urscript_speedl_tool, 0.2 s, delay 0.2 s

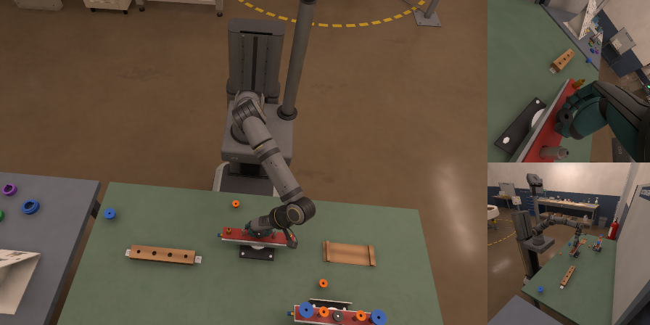R 62 992 369, 1 100 -1, -99 1 15, 23, tips 11 20 104, 17 56 105, 4 57 105. Base. Camera 1109, 1 84 55, 100 -1 0

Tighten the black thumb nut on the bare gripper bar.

speedl(in_tool([0.005, -0.001, 0.001, 0.03, 0.00, -1.40]), a=5)
rq_move(171)
set_thumb([-0.003, -0.015, 0.002])
set_index([0.002, 0.013, 0.002])
set_middle([0.000, 0.006, 0.003])
set_base([0.000, 0.000, 0.00])
